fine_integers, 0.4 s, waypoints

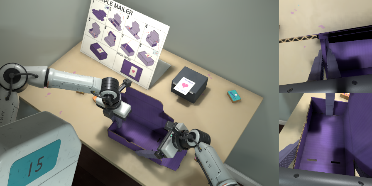R 508 -25 23, -1 73 -68, 100 0 0, 120. L 507 121 27, 11 3 -99, 2 -100 -3, 9. Base. Camera -15 -336 1087, 52 34 -78, 54 -84 -1
50782,-2484,2296,-17321,-17345,-7514,12018,50725,12074,2687,-31100,-243,-1666,891,0,0,0

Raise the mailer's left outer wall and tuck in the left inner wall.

50793,-2787,1827,-17545,-17668,-7241,11574,50604,12266,3710,-31030,-126,-1649,1307,-5,2,1
